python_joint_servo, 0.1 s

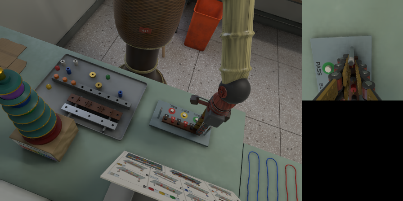R joints -22 50 28 62 0 40 -52, 681 264 49, 0 0 -100, 96 -27 0, 9. Torso joints 340. Base. Camera 1016 -1 743, -53 8 -84, -6 99 13
arm.servo_j([-0.385, 0.874, 0.489, 1.078, -0.003, 0.699, -0.915])
arm.gripper.move(0.009)
torso.move(0.340)
base.move(0.000, 0.000, 0.000)

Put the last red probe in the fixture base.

arm.servo_j([-0.386, 0.875, 0.489, 1.077, -0.003, 0.702, -0.913])
arm.gripper.move(0.038)
